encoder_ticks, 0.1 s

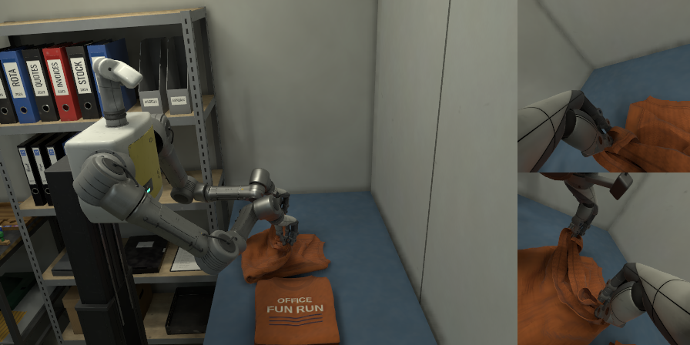R joints 47 -1 -75 76 21 -55 41, 538 249 152, 0 0 -100, 64 77 0, 0, tips 17 42 135, 24 58 136, 7 58 135, -11 53 132. L joints -1 30 -10 106 -5 -83 66, 513 476 152, -1 0 -100, -64 -77 0, 1, tips 17 -39 135, 26 -55 136, 5 -57 136, -11 -52 132. Torso joints 934. Base. Camera 628 -1191 1077, -11 91 -40, 99 9 -7
2584,2034,1194,2908,2285,1417,2512,0,17,42,135,24,58,136,7,58,135,-11,53,132,2035,2386,1934,3254,1996,1108,2800,1,17,-39,135,26,-55,136,5,-57,136,-11,-52,132,934,0,0,2048

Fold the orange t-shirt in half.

2583,2035,1194,2912,2282,1415,2513,0,23,83,112,20,34,124,5,46,128,-11,52,132,2032,2386,1935,3257,1995,1108,2801,0,23,-81,113,19,-33,124,5,-43,129,-11,-51,132,934,3,0,2048
